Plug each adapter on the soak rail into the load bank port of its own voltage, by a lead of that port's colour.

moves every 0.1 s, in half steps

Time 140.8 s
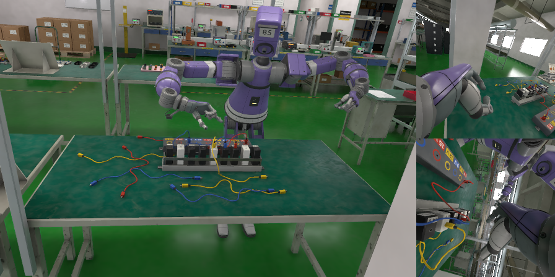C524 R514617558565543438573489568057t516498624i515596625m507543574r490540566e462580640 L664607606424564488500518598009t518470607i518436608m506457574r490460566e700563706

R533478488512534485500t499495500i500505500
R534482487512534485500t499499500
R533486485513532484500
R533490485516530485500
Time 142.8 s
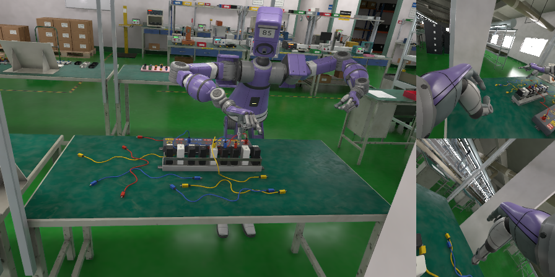C524 R551621540526582449565446446064t515493625i515601625m507543574r490540566e470581628 L664607606424564488500518598009t518470607i518436608m506457574r490460566e700564707

R533526481533516492500e541478456
R533532481534516494500
R531534482534514497500
R531538482534514497500
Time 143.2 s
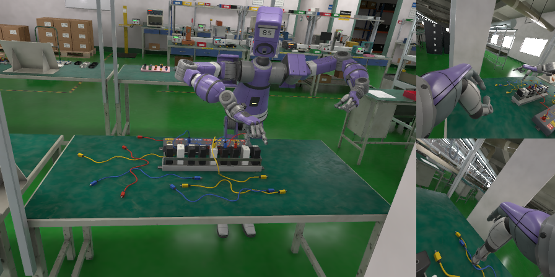C524 R559628536525592469555460427064t515493625i515601625m507543574r490540566e480576618 L664607606424564488500518598009t518470607i518436608m506457574r490460566e700563707

R530544483535514499500
R531554485536514500500
R532560484534512501500
R531572485534512501500
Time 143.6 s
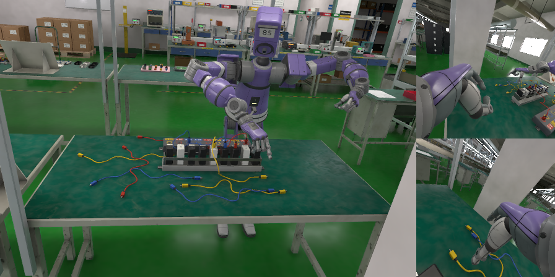C524 R565640534524597492546482413064t515493625i515601625m507543574r490540566e493575609 L664607606424564488500518598009t518470607i518436608m506457574r490460566e700563707

R528580489530510502500e558536469
R526586492523508502500e556544473
R519576497516504502500e543544481
R512562500508502502500
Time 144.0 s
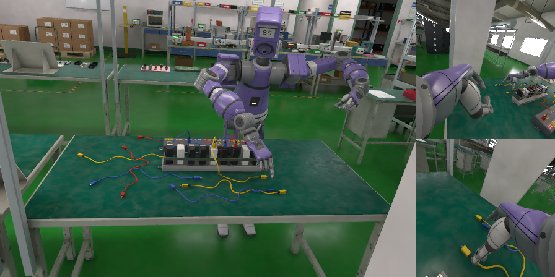C524 R571658533522597509542499409064t515493625i515601625m507543574r490540566e505584603 L664607606424564488500518598009t518470607i518436608m506457574r490460566e700563707

R507544500
R504526499
hold
R500504500
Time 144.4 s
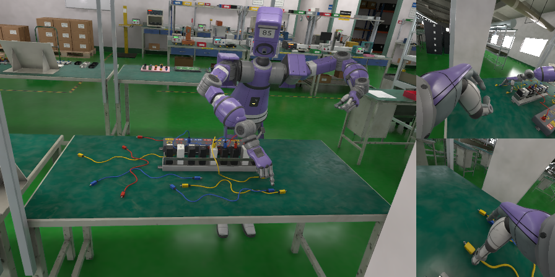C524 R572664533522597510541500409064t515493625i515601625m507543574r490540566e507589603 L664607606424564488500518598009t518470607i518436608m506457574r490460566e700564707

hold
hold
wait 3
R500498500500506500500
R501498502502512499500
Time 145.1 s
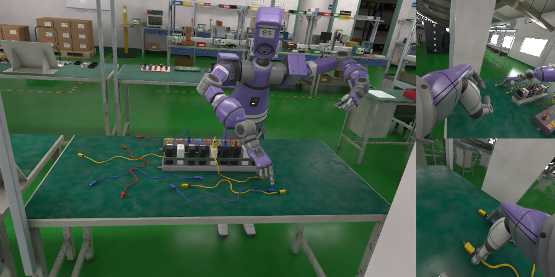C524 R572664533522597509540500408064t515493625i515601625m507543574r490540566e507588602 L664607606424564488500518598009t518470607i518436608m506457574r490460566e700564707

R502500503502518499500
R502502503500524500500e503490498
R503514505498520501500
R502524503500512500500
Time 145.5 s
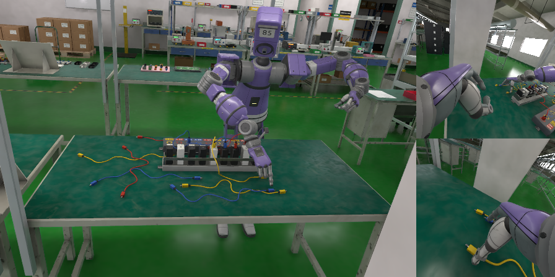C524 R573665533523597506526500403064t515493625i515601625m507543574r490540566e508586602 L664607606424564488500518598009t518470607i518436608m506457574r490460566e700563707

R501522502
R502512499500502500500
R501504494
R503502491
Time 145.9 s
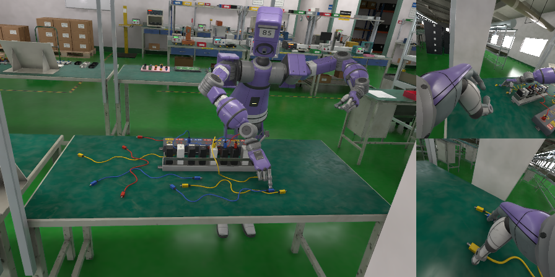C524 R573669533524597506523500403064t515493625i515601625m507543574r490540566e509588602 L664607606424564488500518598009t518470607i518436608m506457574r490460566e700564707

R505500482
R507500474
R506502470
R509500466
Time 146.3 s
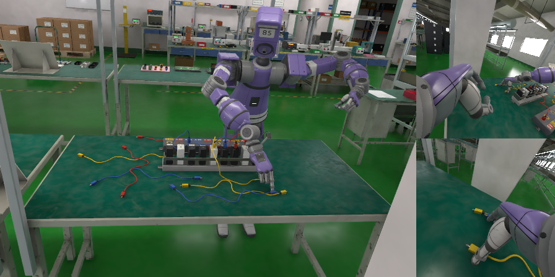C524 R574669528524597506523500403064t515493625i515601625m507543574r490540566e513590601 L664607606424564488500518598009t518470607i518436608m506457574r490460566e700563707

R507500467
R505498475
R501490490
R497480502e493478500
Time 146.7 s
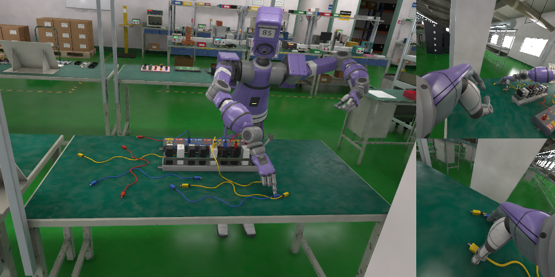C524 R575668523524597506524500403064t515493625i515601625m507543574r490540566e518593600 L664607606424564488500518598009t518470607i518436608m506457574r490460566e700563707

R489476519
R483480535
R480488539
R481494534
